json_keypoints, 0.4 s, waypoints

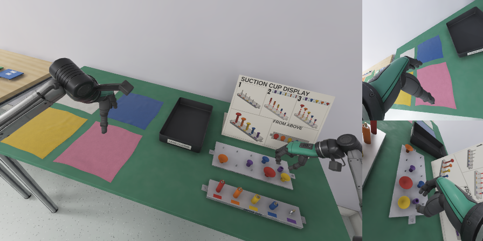R 584 -492 56, 0 0 -100, 68 74 0, 31, tips 15 23 124, 24 70 125, 6 70 125, -10 40 66, -21 39 60. L 623 192 228, 0 0 -100, -100 -1 0, 96, tips 15 12 123, 21 -106 124, 4 -106 125, -13 -107 122, -28 -104 102. Base. Camera 191 21 619, 74 -11 -67, -4 -99 11
{"right": {"points": [583.9, -492.7, 175.8, 566.6, -511.0, 55.7, 601.2, -473.3, 55.9], "thumb": [14.5, 23.5, 123.9], "index": [23.6, 69.6, 125.0], "middle": [6.3, 69.8, 125.2], "ring": [-10.1, 39.9, 65.8], "little": [-21.1, 38.9, 59.6]}, "left": {"points": [622.2, 191.9, 348.1, 564.7, 191.3, 227.9, 680.7, 192.2, 228.3], "thumb": [15.1, 12.0, 123.1], "index": [21.1, -105.7, 124.2], "middle": [4.0, -106.2, 125.3], "ring": [-12.5, -106.9, 121.6], "little": [-28.1, -104.5, 102.2]}, "base": [0.0, 0.0, 0.000]}

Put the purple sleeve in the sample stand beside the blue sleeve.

{"right": {"points": [582.4, -492.2, 145.9, 565.9, -511.1, 25.8, 600.8, -473.1, 26.1], "thumb": [14.5, 22.8, 123.9], "middle": [5.5, 70.3, 125.3], "little": [-21.6, 38.7, 59.7]}, "left": {"points": [622.1, 192.0, 348.1, 564.6, 191.3, 227.9, 680.6, 192.3, 228.4]}}
